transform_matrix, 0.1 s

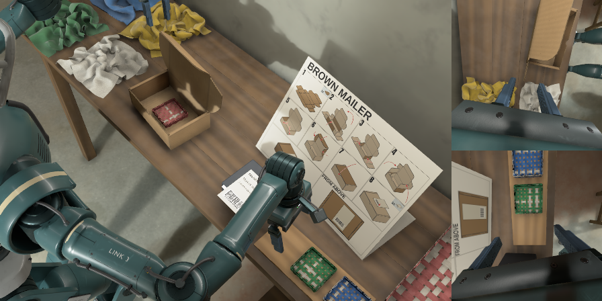R 453 -524 110, 5 -20 -98, -98 -19 -1, 108. L 609 140 226, -9 -17 -98, -99 13 7, 45. Base. Camera 8 -779 1094, 40 43 -81, 73 -68 0
right matrix: 0.189 -0.981 0.047 0.453 -0.961 -0.195 -0.195 -0.524 0.201 -0.009 -0.980 0.110; gripper: 0.108
left matrix: -0.114 -0.989 -0.092 0.609 -0.978 0.128 -0.166 0.140 0.176 0.071 -0.982 0.226; gripper: 0.045
base: 0.000 0.000 0.000

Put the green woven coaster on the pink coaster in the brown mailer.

right matrix: 0.062 -0.998 0.021 0.453 -0.975 -0.065 -0.212 -0.578 0.213 -0.007 -0.977 0.108
left matrix: -0.114 -0.989 -0.093 0.609 -0.978 0.128 -0.166 0.140 0.176 0.072 -0.982 0.226
